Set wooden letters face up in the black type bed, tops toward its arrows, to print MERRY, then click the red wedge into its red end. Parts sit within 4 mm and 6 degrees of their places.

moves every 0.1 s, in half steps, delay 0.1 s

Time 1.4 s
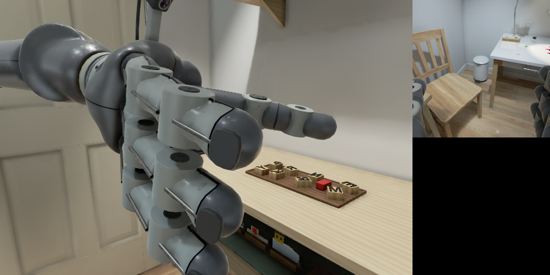C512 R511510292578525443441504420153t500408676i530590678m500590678r470590678e371489379

hold
B501500502
B502500508
B504500516
B506500524
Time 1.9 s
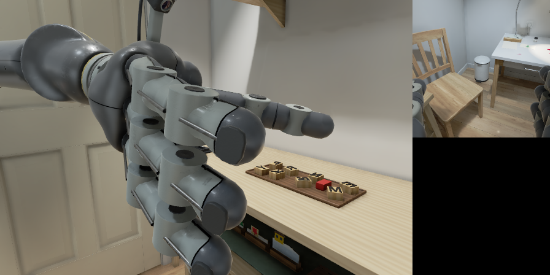C512 R512510295580525445442504418153t500408676i530590678m500590678r470590678e369489379

B508500532
B510500539
R499500501 B512501546
R500500503 B514501552
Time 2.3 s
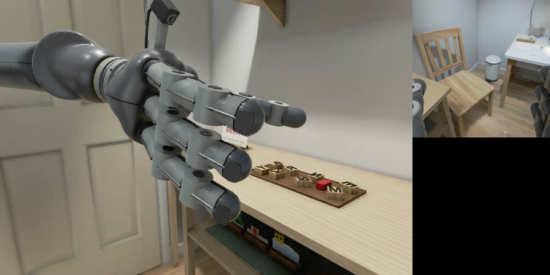C512 R513510313586525455452504412153t500408676i530590678m500590678r470590678e361489379

B516501557
B517501563
B518501569
B519501572
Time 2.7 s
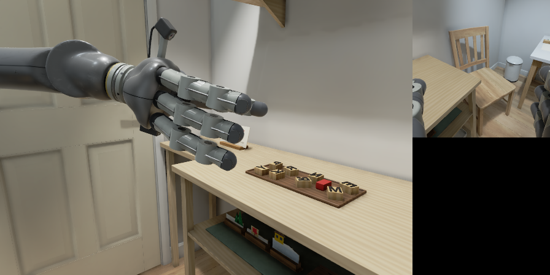C512 R510510342593525472470504405153t500408676i530590678m500590678r470590678e349490377

B520501575
B521502579
R499500501 B522502582
B522502580
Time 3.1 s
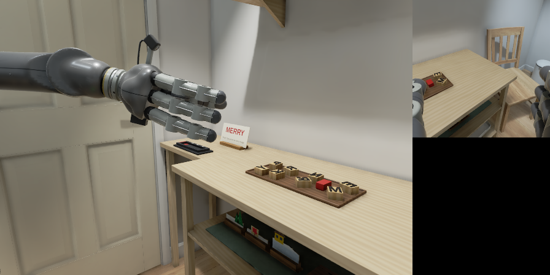C512 R499510376597525495494504400153t500408676i530590678m500590678r470590678e333490372

B521502580
B521502581
B522502580
B521502578
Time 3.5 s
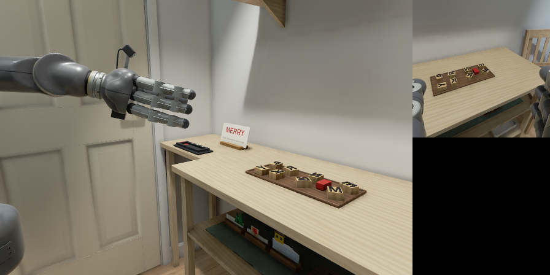C512 R479510408595525519519504402153t500408676i530590678m500590678r470590678e319490363

B520502576
B519502572
B518501567
B517501563
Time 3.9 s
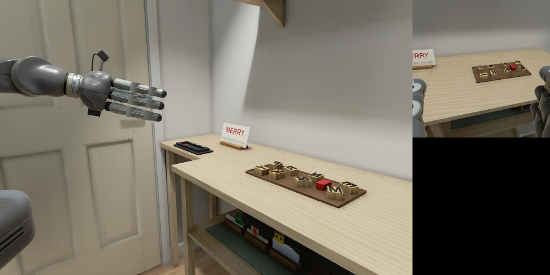C512 R454510431588525540540503408153t500408676i530590678m500590678r470590678e309490352

R501500499 B515501558
B514501553
B512501547
B510501540
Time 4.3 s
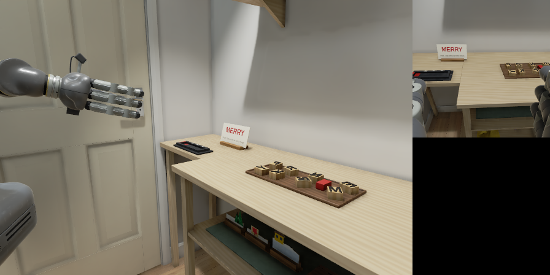C512 R434510445581525554555504416153t500408676i530590678m500590678r470590678e304490343

R501498499 B508501532
B507501524
B505501517
R503500500 B502501509
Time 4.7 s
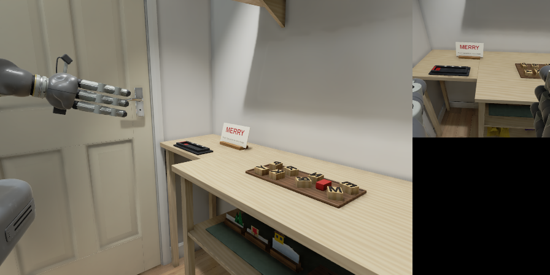C512 R423510450576525560561503421153t500408676i530590678m500590678r470590678e301490338

B502501500
B509501489
B519500476
B529500461
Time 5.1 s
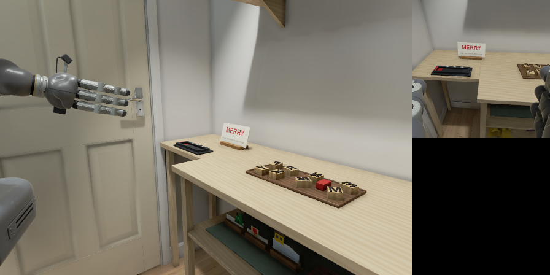C512 R425510453577525558559504420153t500408676i530590678m500590678r470590678e301489344

R503502503 B538499449
B546498439
R503502503 B553497431
B558496425
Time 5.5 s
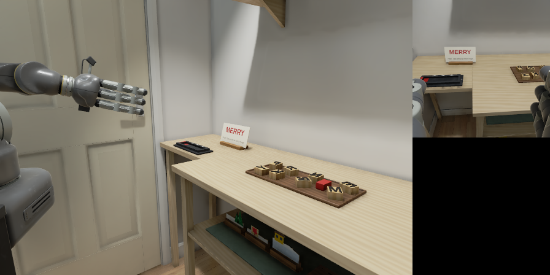C512 R442510466586525545545504411153t500408676i530590678m500590678r470590678e302488379

B561495421
B562495420
R501500499 B562495422
B561495424
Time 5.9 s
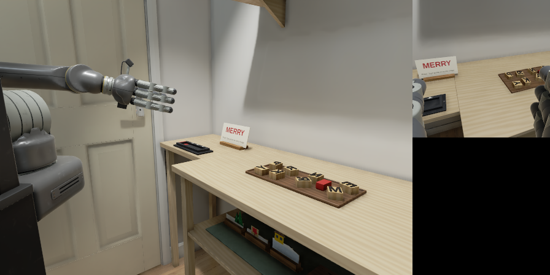C512 R469510479594525523523504403153t500408676i530590678m500590678r470590678e312488427

B558495429
B553495436
B547496445
B538497457
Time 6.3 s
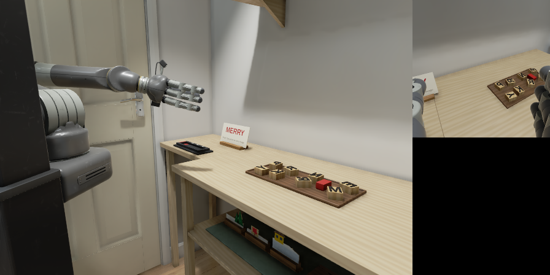C512 R495510485597525504503503400153t500408676i530590678m500590678r470590678e330488466

R499498499 B529498467
B520498478
B510498490
R497498500
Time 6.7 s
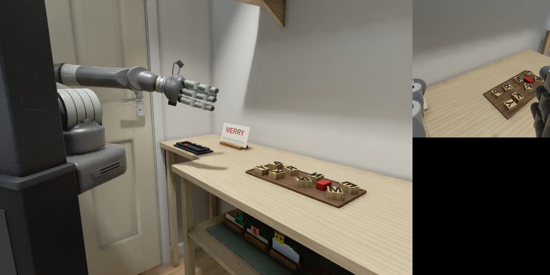C512 R504510487597525497496503400153t500408676i530590678m500590678r470590678e339488480

R496498499
hold
hold
hold
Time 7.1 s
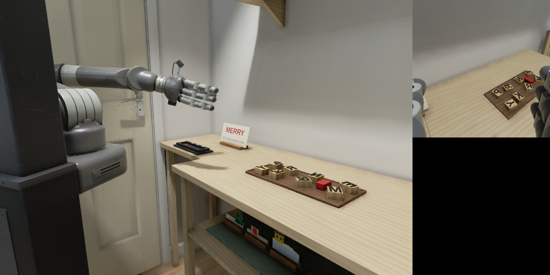C512 R504510487597525497496504400153t500408676i530590678m500590678r470590678e338489479

hold
B500500500
Ri500504499r500504499
Ri500514494r500514494
Ri500522488r500522488
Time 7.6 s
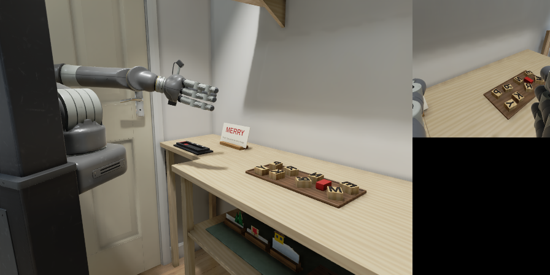C512 R504510486597525497496504400153t500408676i530595677m500590678r470595677e338489479

Ri500520488r500520488
Ri500516489r500516489
Ri500515489r500515489
Ri500511491r500511491
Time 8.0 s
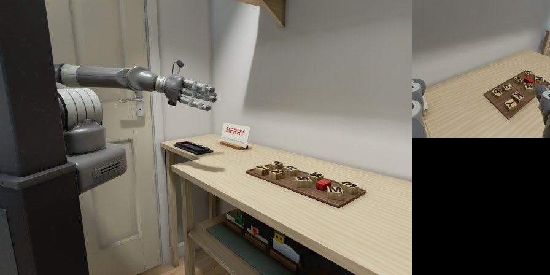C512 R504510486597525497496504400153t500407676i530618663m500590678r470618663e338489479

hold
Rt500502500m500499500
R508502494499500501500t500510500m500490500
R518506487499502504500t500512500m500488500
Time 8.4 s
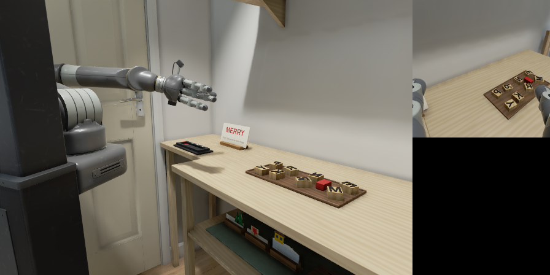C512 R504510486597525497496503400153t500410676i530625657m500587679r470625657e339488480

R538514470498506509500t500511499m500489499
R557520452495508512500t500509499m500490499
R570526442495508514500t500507500m500489500
R574528438496510516500t500507500m500488500
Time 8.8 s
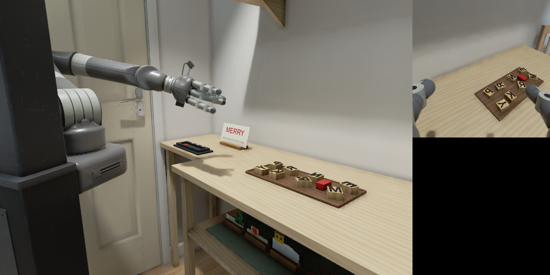C512 R516514477594533491490499400126t500423676i530625657m500572678r470625657e355468483

R572526436496510516500t500507500m500488500
R575528433498508514500t500507500m500488500
R576530429499508516500t500507500m500488500
R576528429499510516500t500508500m500488500
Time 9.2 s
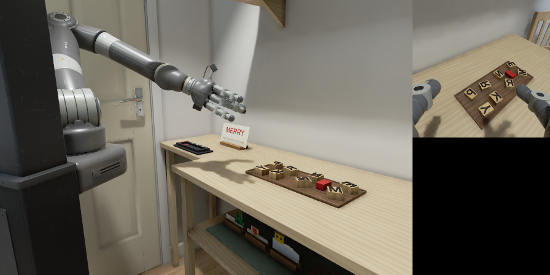C512 R532521462588544483483496401104t500431676i530625657m500557678r470625657e383446482

R572526433501508514500t500509500m500488500
R567526436502506513500t500509500m500488500
R562524435502506513500t500510499m500488500
R558524440502506513500t500510500m500489500
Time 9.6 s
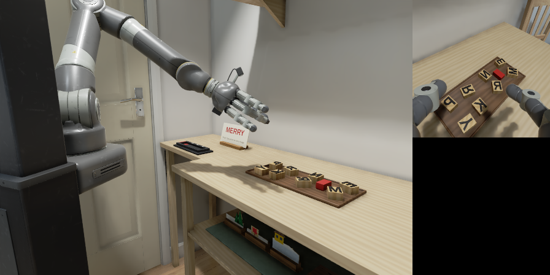C512 R547527447582552478478494403080t500440676i530625657m500543678r470625657e409436476

R556524443502506510500t500510500m500495500
R554524444503506508500t500509500m500496500
R552524447505504510500t500511500
R550524446505504510500t500512500
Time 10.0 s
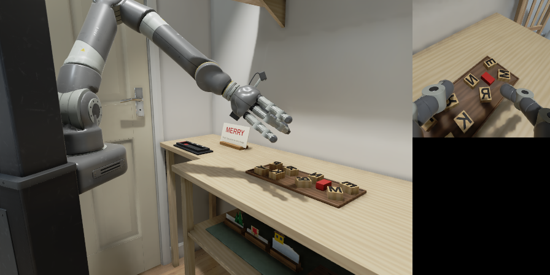C512 R559533435577558476474495404063t500451676i530625657m500537678r470625657e428433468

R547526446503504508500t500507500
R545528449505504507500t500504499i500498502m500491498r500498502
R545528449505504507500t500502500i500500501m500499500r500500501
R545530449505504507500t500504499m500496499
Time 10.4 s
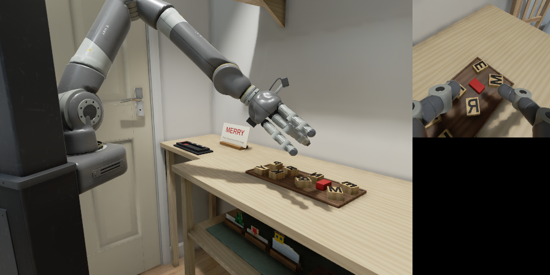C512 R569538422573563475471496404050t500458676i530624657m500531677r470624657e444433459

R543532450506504505500t500510499i500496503m500490498r500496503
R539530452504502504500t500503500i500500499m500503501r500500499
R531522461504502504500i500503497r500503497
R520516475i500505496r500505496
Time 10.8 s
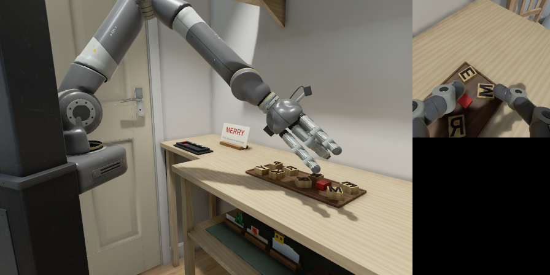C512 R578544412570566475468498405046t500463675i530619662m500532678r470619662e456435450

R507508490
R501502496i500504496r500504496
Ri500502498r500502498
hold
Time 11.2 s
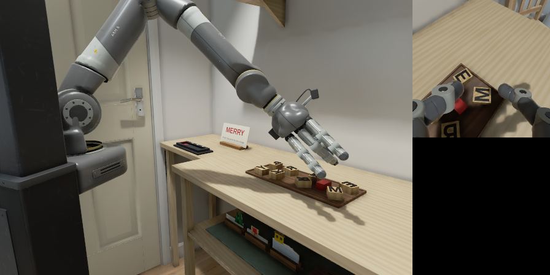C512 R579545411570567475468498405050t500463676i530624657m500535678r470624657e458435448

Rm500498499
R503506500t500503500i500498502m500494499r500498502
R504514498t500500501i500500499m500499500r500500499
R508524494500502500500t500503499i500499501m500496499r500499501e521508486
R512534490t500501500i500501499m500502500r500501499
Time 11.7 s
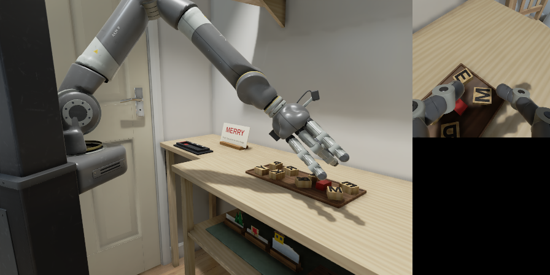C512 R580548410570567475468498405046t500463676i530623658m500532678r470623658e461437446

R516544488t500501500
R516548488500502500500
R514548491
R510546495
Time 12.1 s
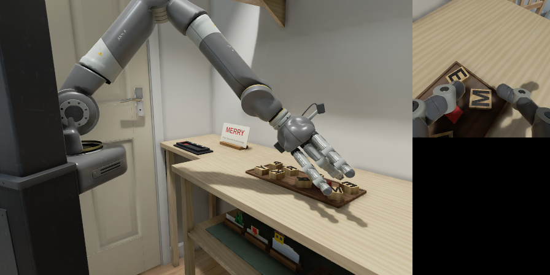C512 R583557408570567474467498406046t500464676i530624657m500533678r470624657e469442443

R504542496
R501536499
R500524500
R500514500
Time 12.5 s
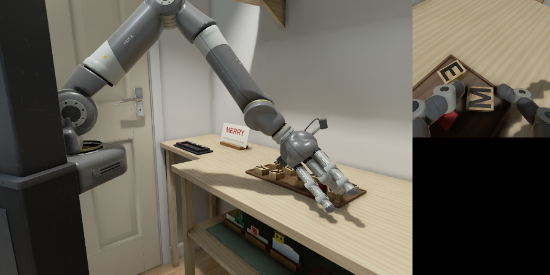C512 R584566407570567474467498406046t500464676i530624657m500533678r470624657e474445440

hold
hold
hold
Rt500505500m500496500
hold
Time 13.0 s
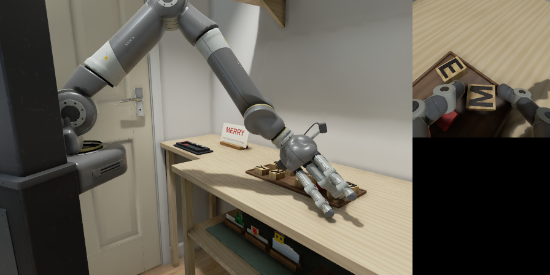C512 R584567407570567474467498406046t500464676i530624657m500533678r470624657e475445440

Rt500505500
Rt500501500m500499500
Rt500505499i500497503m500493499r500497503
Rt500508498i500493506m500487497r500493506
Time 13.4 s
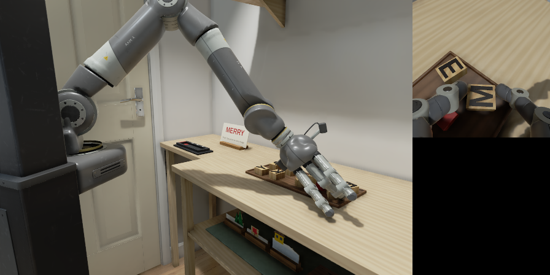C512 R584567407570567474467498406038t500469676i530624657m500530678r470624657e475445440

R500498500t500510497m500484496
R500490500i500492506m500486496r500492506
R500478500t500511497i500492506m500485496r500492506
R497462503i500492506r500492506
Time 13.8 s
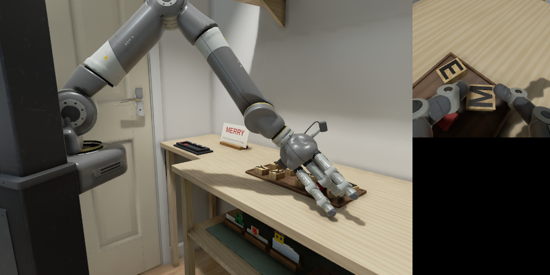C512 R585565407570567474467498406035t500470676i530615665m500528678r470615665e473444440

R492450512499502499500t500511497i500492505r500492505
R480450528497504494500i500492505m500484495r500492505
R464462548498506490500i500492505r500492505e450484557
R448478571495510485500i500492505r500492505e449486559
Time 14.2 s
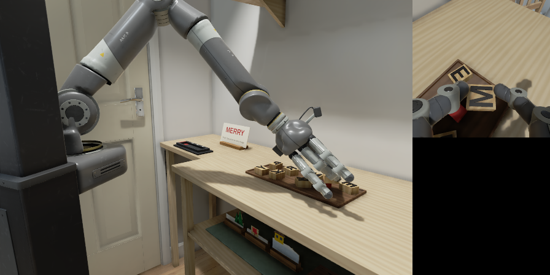C512 R580555413572564472465499407035t500470676i530605671m500528678r470605671e464440449

R434492589492514482500e448496569
R426502598489516482500e445508583
R423506601489516482500
R422506602489514485500
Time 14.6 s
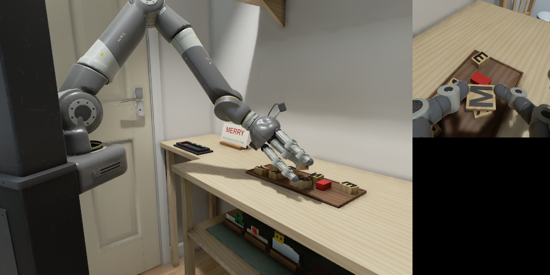C512 R565554434576552461455499411035t500470676i530600675m500528678r470600675e452440464

R425504602491514486500
R425504602492516488500
R425504602494516492500
R425504602494516495500e462518541
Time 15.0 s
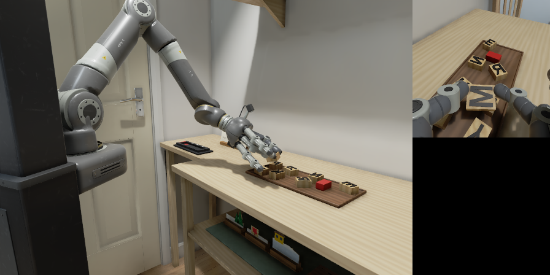C512 R549554456576543451446499416035t500470676i530600675m500528678r470600675e441444477

R425502602496516496500
R426502604499516499500e474518531
R426502604500514500500e480518528
R428502602502514504500
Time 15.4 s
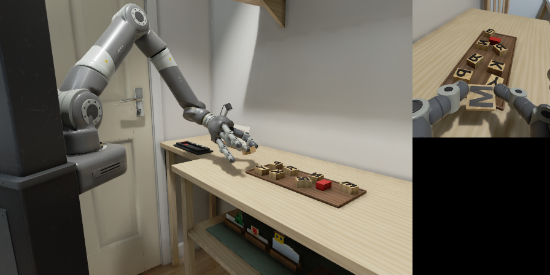C512 R532554478571541443437499422035t500470676i530600675m500528678r470600675e434447484

R426502601503516506500
R426500601506516508500
R428500602509516508500
R428500602512516511500
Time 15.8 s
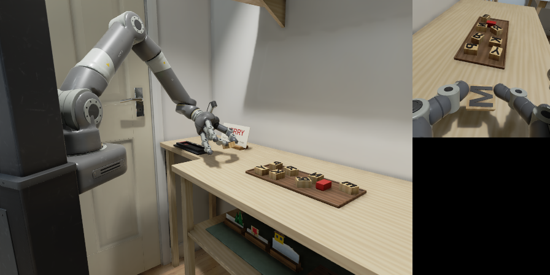C512 R516554500561548437429499430035t500470676i530600675m500528678r470600675e430451490

R426500601513514512500
R428502599513514512500
R429506598515514514500
R437512589515514514500
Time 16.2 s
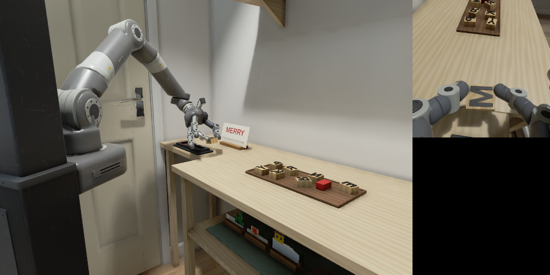C512 R500554522550559437422499437035t500470676i530600675m500528678r470600675e427457495

R446514573512512511500
R461516551509508508500
R477514531507504504500
R491508513
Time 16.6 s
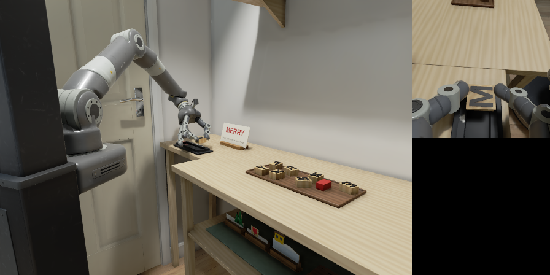C512 R492557533542566438418498442035t500470676i530600675m500528678r470600675e427462498

R499504504501500501500
hold
R501500499
hold
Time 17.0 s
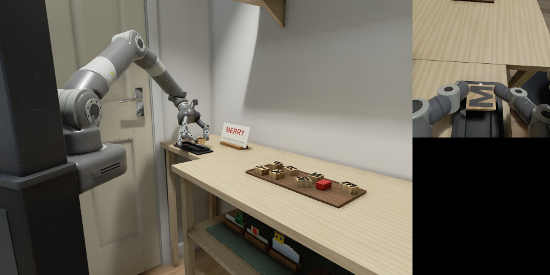C512 R491558534542567438418498443035t500470676i530600675m500528678r470600675e428463499

hold
R500502500
R500506500500502500500
R500512500
R501516501
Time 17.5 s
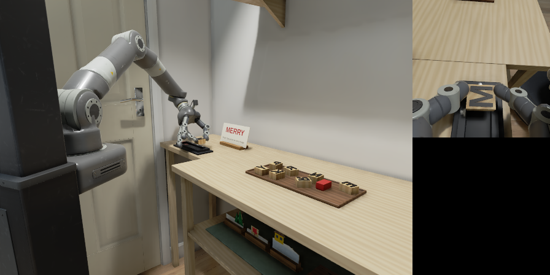C512 R491559534541567438418498443035t500470676i530600675m500528678r470600675e428463499

R500518500
R500520500
R500522500
R500518500
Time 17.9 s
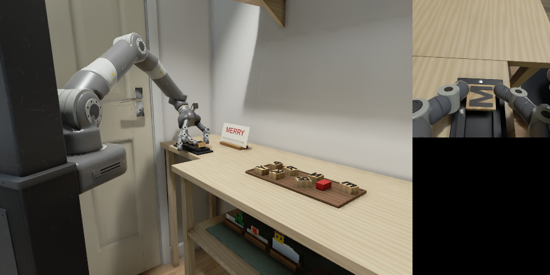C512 R491563534541567438418498443035t500470676i530600675m500528678r470600675e429466501

R501512499
R501506496
Rt500508498m500487496
R501500499t500507499m500488497
